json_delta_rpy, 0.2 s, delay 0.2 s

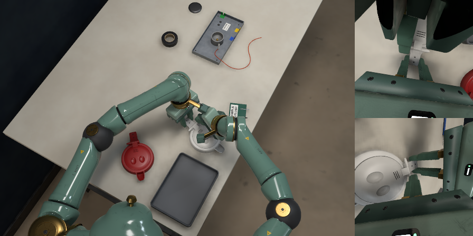R 703 30 36, 25 66 -71, 22 68 70, 0. L 691 72 17, -6 -18 -98, -94 34 -1, 25. Camera 142 -178 1331, 37 20 -91, 41 -91 -3

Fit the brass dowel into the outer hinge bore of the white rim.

{"right": {"position": {"x": 14.8, "y": -5.6, "z": 1.0}}, "left": {"position": {"x": 0.0, "y": -0.1, "z": 0.0}, "grip": 0.00}}
